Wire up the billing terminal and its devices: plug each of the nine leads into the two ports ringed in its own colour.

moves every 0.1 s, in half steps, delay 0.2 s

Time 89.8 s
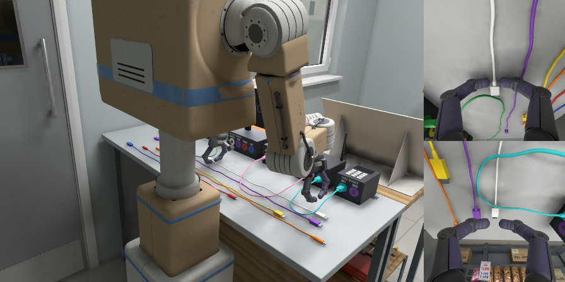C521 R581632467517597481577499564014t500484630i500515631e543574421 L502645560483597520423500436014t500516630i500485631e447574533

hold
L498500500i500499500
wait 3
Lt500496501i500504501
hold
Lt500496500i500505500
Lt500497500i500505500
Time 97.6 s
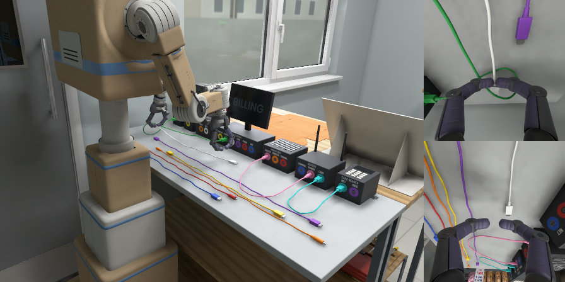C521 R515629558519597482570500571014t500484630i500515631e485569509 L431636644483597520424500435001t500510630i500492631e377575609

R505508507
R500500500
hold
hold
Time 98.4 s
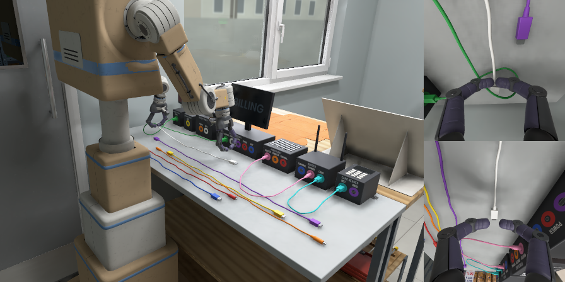C521 R518634563519597483566499575014t500484630i500515631e489566511 L431636644483597520424500435001t500510630i500492631e377575609

R500538498
R498532498
R498526498
R500518498
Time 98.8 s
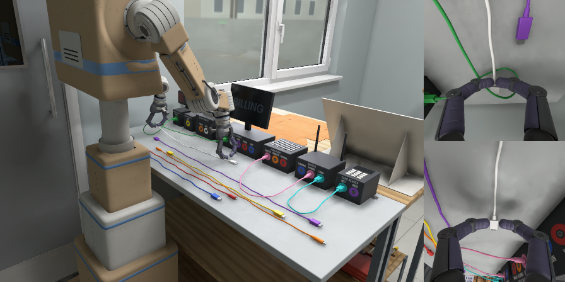C521 R518642563520596482567500575014t500484630i500515631e491564513 L431636644483597520424500435001t500510630i500492631e377575609

R500512498
R498504498
hold
hold
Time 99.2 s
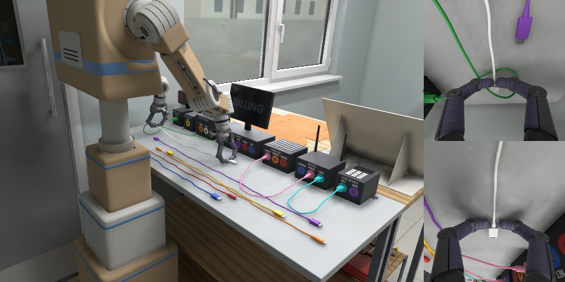C521 R519645563520597483566500575013t500485629i500515630e491563514 L431636644483597520424500435001t500510630i500492631e377575609

hold
Rt500499501
Ri500501501
Rt500499502
hold
Rt500504501i500496501
hold
Rt500504500i500495500
Rt500503501i500495501
Rt500503501i500496501
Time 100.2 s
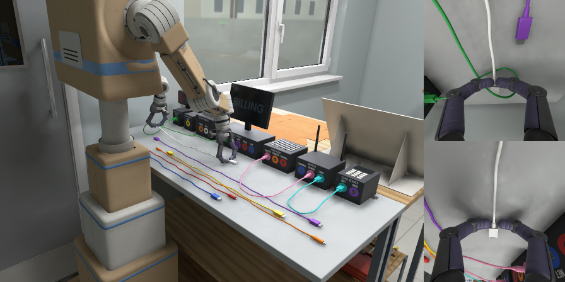C521 R519645563520597483566500575006t500489629i500511630e491563514 L431636644483597520424500435001t500510630i500492631e377575609

Rt500498501i500500501
Rt500501499i500497498
Rt500503498i500493497
Rt500505498i500492496
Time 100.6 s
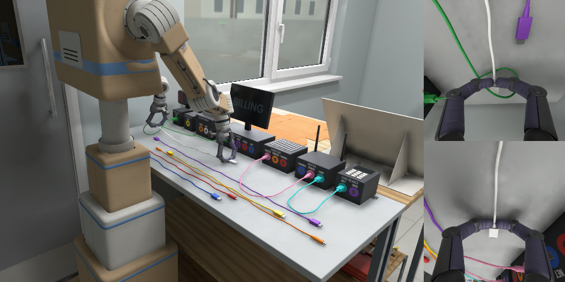C521 R519645563520597483566500575003t500489630i500509630e491563514 L431636644483597520424500435001t500510630i500492631e377575609

Rt500504498
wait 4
R498498496
R498494496
R498486496 L498496498
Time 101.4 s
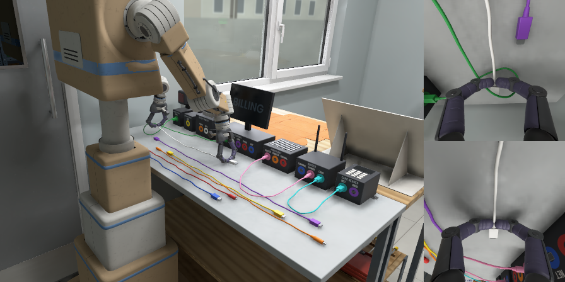C521 R519645563520597483566500575001t500490629i500508630e491563514 L431636644483597520424500435001t500510630i500492631e377575609

R498462498500498500500t500502499i500495498 L500486496500502500500
R496438498500492500500t500501500i500497499 L507476495500508500500
R498424500500478500500 L527466492500524500500
R500424502500464500500t500503499i500495498 L545462488502540502500
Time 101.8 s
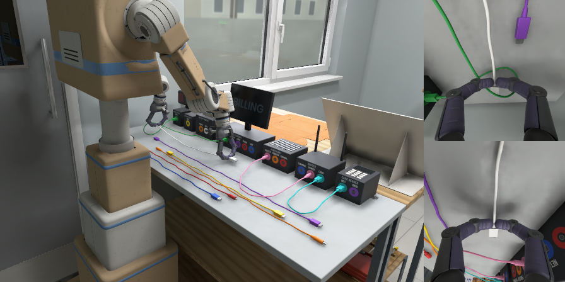C521 R518638563520597484564500577001t500490629i500508630e490565511 L432633644484597520422500437001t500510630i500492631e377575609

R502446504498456500500i500494497 L554468483502550504500
R499472508498452500500t500504498 L556478477502554504500
R493486513498450500500t500505497i500493496 L557484473502554502500t500497498i500505497
R486492517500450500500i500492495 L555488469502554502500i500506497
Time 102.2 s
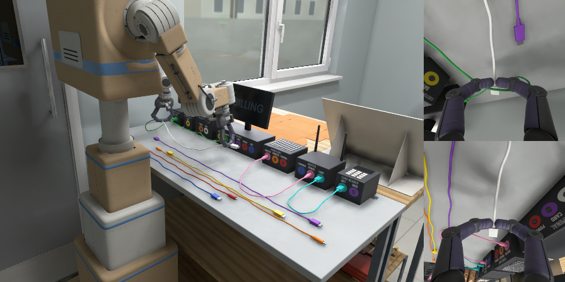C521 R518627565524597492533500594001t500490630i500508630e487567509 L445627640491596527404498473001t500510630i500492631e383574611

R482494520500452500500e511490507 L553492465502554502500t500496498i500507496
R480496524500450500500e515488511 L554494461500554502500i500506497
R477496528500450500500i500492496 L552498459500554502500i500507496
R475498530500452500500 L550500458502554502500
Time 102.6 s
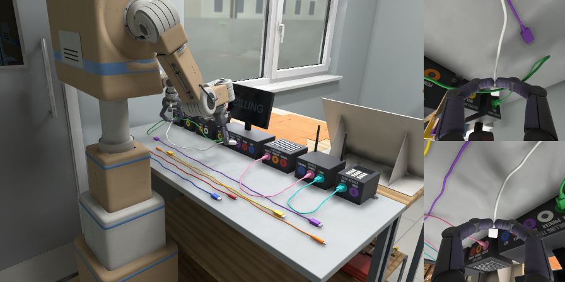C521 R515626570526596500500500600001t500490630i500508630e489566510 L455626633499596530401496509001t500510630i500492631e389573610

R475502532500452502500 L550502456502554502500t500495497i500508495
R475506532500452502500 L552504457500554502500i500507496
R479510530500454500500 L550510462500552502500i500508495
R485516531500456500500 L547516468502548502500i500507496
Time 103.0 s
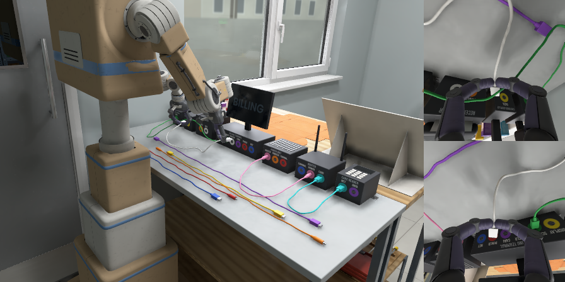C521 R509628578524596510460500592001t500490630i500508630e492564512 L469627623511595529415494553001t500510630i500492631e395571610

R491524529500464502500 L542526478500540500500i500508495
R496530526500470502500 L535532487500534500500i500509495
R502530518502480500500 L524530496500522500500
R505524511502488500500 L514524503500512500500
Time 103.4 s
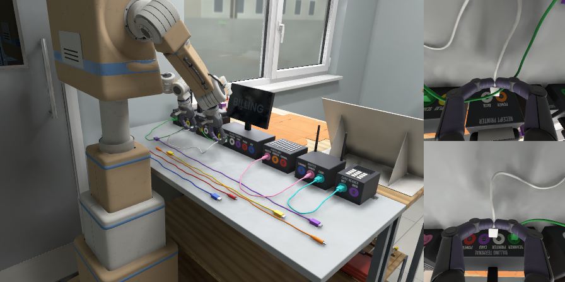C521 R508633584521597515439501579001t500490630i500508630e497559515 L477633619517595526432492573001t500510630i500492631e402567612

R508512505 L508512505
R506502505 L508500505i500507496
R504496504 L504496502t500497498i500505497
R502496502 L502498502t500498499i500504498
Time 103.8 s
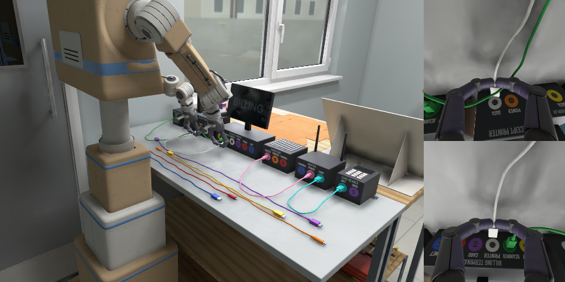C521 R510637586520597516435500576001t500490630i500508630e498557517 L480636621518595525436492577001t500510630i500492631e405565613

hold
hold
L498496500
hold
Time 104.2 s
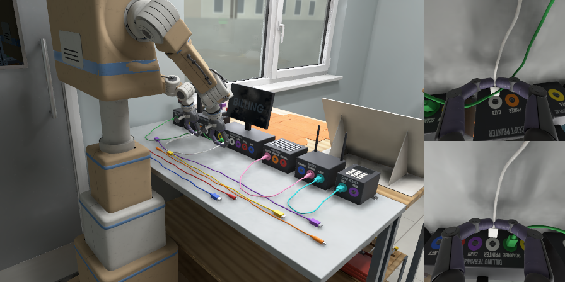C521 R510637587520597517435500576001t500490630i500508630e498557517 L481637621518595525436492577001t500510630i500492631e406565613

hold
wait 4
R502496502498498496500 L502496500491500491500
R506494505497496494500 L508496503479498484500
R506494505496498496500 L508496505480496482500
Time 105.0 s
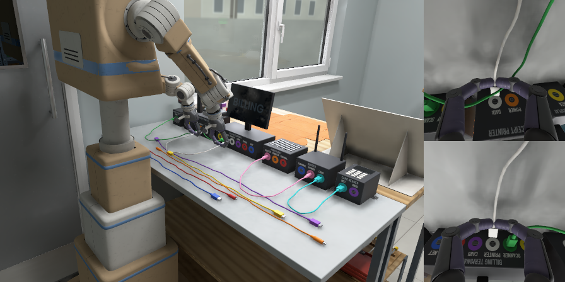C521 R511637587521596516435501576001t500490630i500508630e497557518 L481636621520595522436496577001t500510630i500492631e404565613

R504496502498498496500 L506496505483496484500
hold
L500496498496500498500
L500496498
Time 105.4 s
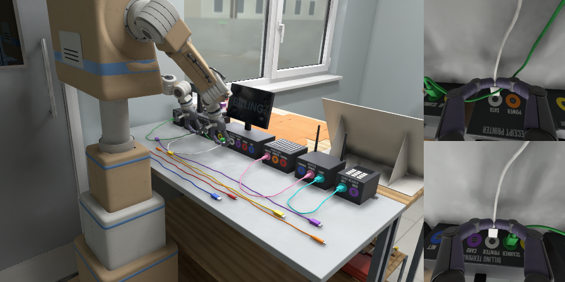C521 R512637588523596515433505574001t500490630i500508630e497556520 L483636622529595511434511575001t500510630i500492631e401567614

hold
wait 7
R500496500 L500498500
R504496500498500500500 L504498500502500500500
R506496503 L508498503
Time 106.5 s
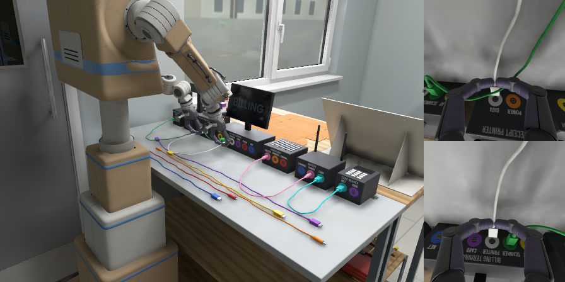C521 R512637588523596515433504575001t500490630i500508630e497556520 L483636622530595510435512575001t500510630i500492631e401567614

R506496505 L508498505
R508496505 L506498505
R508496505 L506496505
R508496505 L507496507
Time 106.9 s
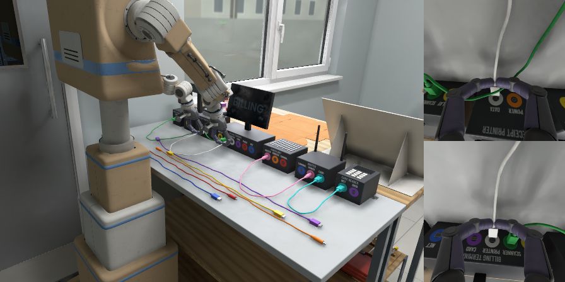C521 R513637589523596514433505574001t500490630i500508630e497554522 L485637623529595511435511575001t500510630i500492631e403565614

R506496505 L507496507
R506496505 L508496505
R507496507 L509496507t500497498
R509496507 L509496509i500506497
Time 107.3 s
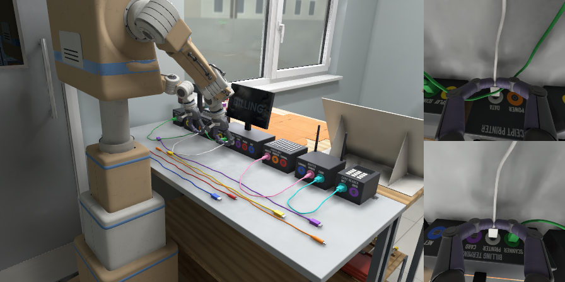C521 R515637590523596514433505574001t500490630i500508630e497553524 L487637624529595511435511575001t500510630i500492631e405564614

R511496507 L511494509t500496497i500506496
R513494509 L513494511t500495498i500507496
R500498500500500500500 L500498500500500500500t500494497i500509495
L498496498
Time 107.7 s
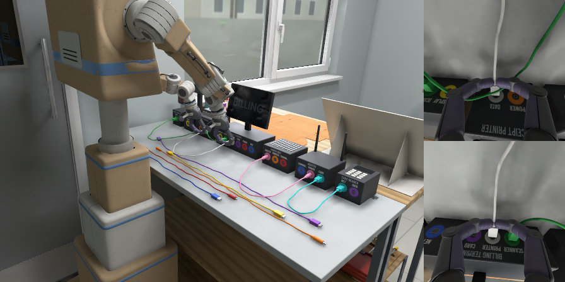C521 R516637591523596514433505574001t500490630i500508630e496551526 L488637625529595511435511575001t500510630i500492631e408562615

R500498498
hold
hold
R500494498
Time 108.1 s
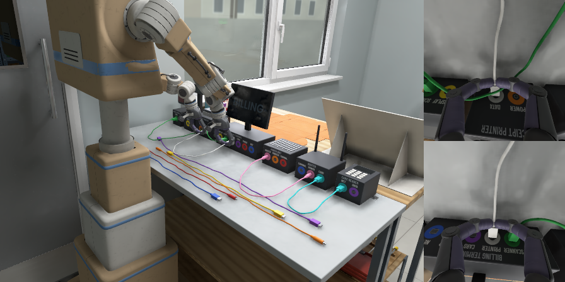C521 R516637591523596514433505574001t500490630i500508630e496552525 L488637625529595511435511575001t500510630i500492631e407563615

L500496500500500498500
R502494500502502498500 L502494502
R506494505 L505494507
R509494507 L509494509
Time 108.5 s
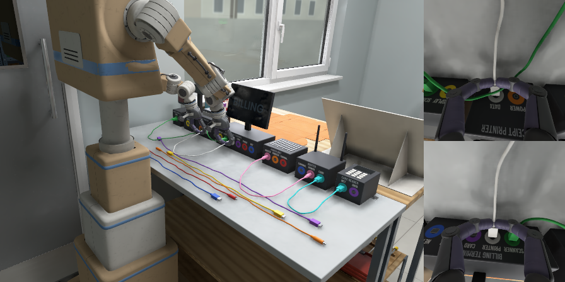C521 R516637591523596514434505575001t500490630i500508630e496552525 L488637625530595511435512575001t500510630i500492631e406563615

R511494509 L511494511
R515494511 L515492513
R517494514 L519492514500498498500
R519492516 L515496511
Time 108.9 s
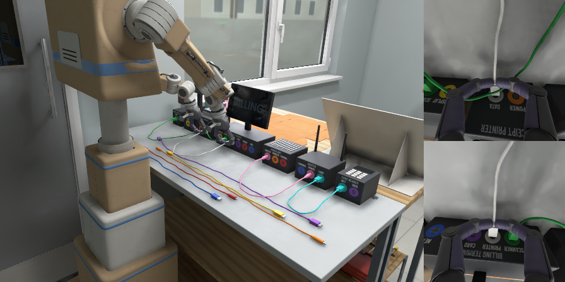C521 R516637591524596514434505575001t500490630i500508630e496551527 L488637626529595511435511575001t500510630i500492631e408562615

R519492516 L519494514
hold
L521494516
hold
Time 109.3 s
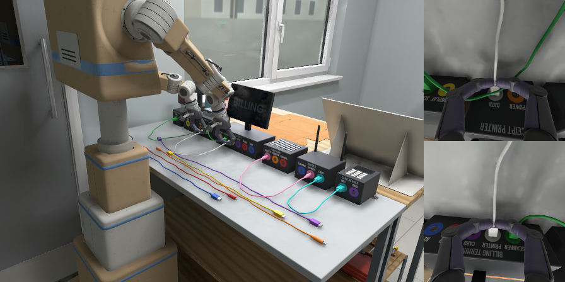C521 R517637592524596514434506575001t500490629i500508630e495549529 L488637626529595511435511575001t500510630i500492631e409561615

hold
R507494507 L511494507
R500494500t500504498i500493496 L502494500t500495498i500507496
R496496496i500494497 L496496498i500506497
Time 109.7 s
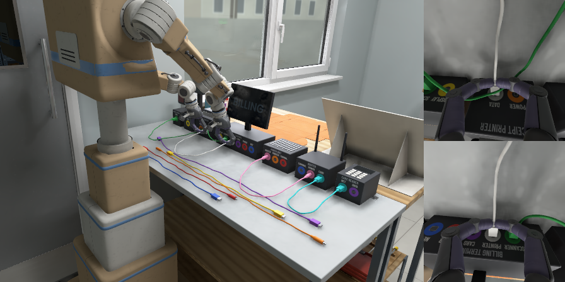C521 R517637592524596514434505575001t500490630i500508630e495550528 L488636626530595511435511575001t500510630i500492630e409561615

R493496491i500495497 L493498493t500496498
hold
Rt500503499 Li500505497
R495496493 Lt500497499i500504498
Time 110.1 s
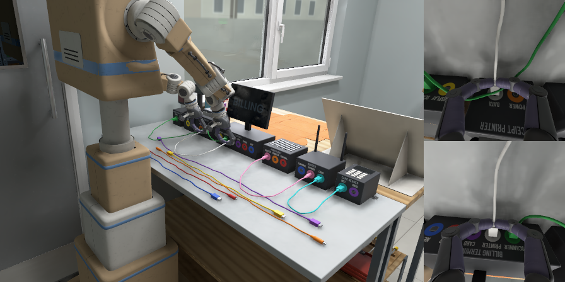C521 R517637592524596515434505575001t500490630i500508631e497552525 L488637626530595511434512574001t500510630i500492631e406563615

Ri500495498 L494496495
hold
hold
L496496496
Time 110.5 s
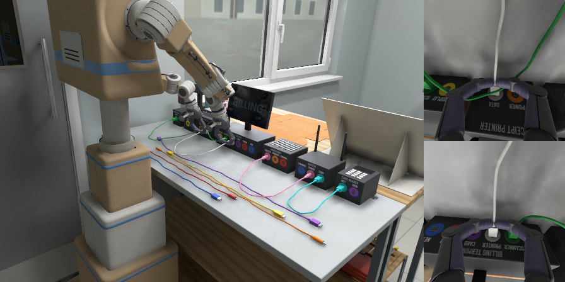C521 R517636592524596515434505575001t500490630i500508631e497552525 L488636626530595511434512575001t500510630i500492631e406564615

R495492493t500501499i500498498 L496494496t500499499i500502498
R491476489500502502500t500497499i500504499 L490482495t500503499i500496499
R490460479500506502500t500495500i500507500 L482466494500498500500t500505500i500493500
R490448455500520500500 L464452499500488502500t500505500
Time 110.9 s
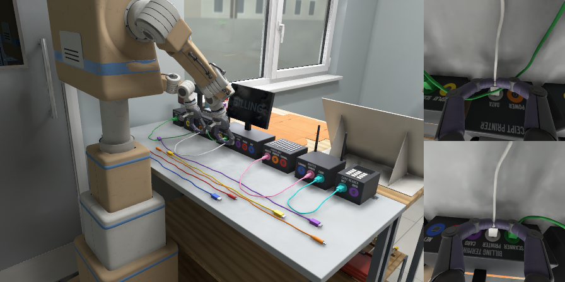C521 R516634591523596514434505575001t500490630i500508630e497553523 L487635625530595511434512574002t500511630i500492630e405564615

R497446429500536500500 L445448505500478502500
R506462418502546500500t500498500i500502500 L428460515500468504500i500498500
R512480415502552500500t500499500e462550458 L415474524499460506500
R514490415502552500500e442554458 L415488526499456506500
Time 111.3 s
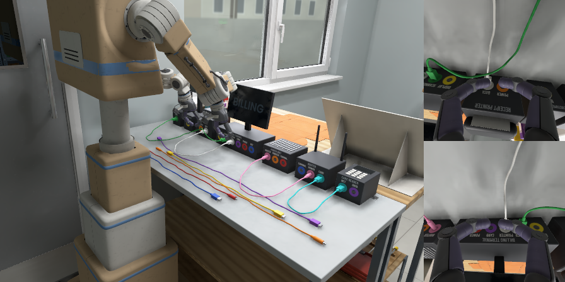C521 R515625578526596510453503588013t500485630i500514631e497560513 L476625627527595515424511564013t500515630i500485631e396570611

R514496415500552500500e436548458 L417494526499456506500
R514498413500554500500e442540456 L419496527499456506500
R512498413500554500500e452532453 L419498525502454504500
R510500417500552500500 L424500523502456504500
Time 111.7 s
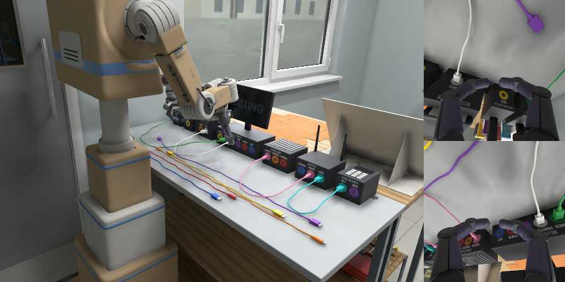C521 R520624557527596500496501600014t500484630i500515631e483571503 L456624634516596522405508531014t500516630i500485631e385575605

R512502419500552500500 L425500525499456506500
R514502417500554498500 L421502527499456506500
R514504415502552498500 L419504527499456506500
R512506413502550500500 L417508526500456504500
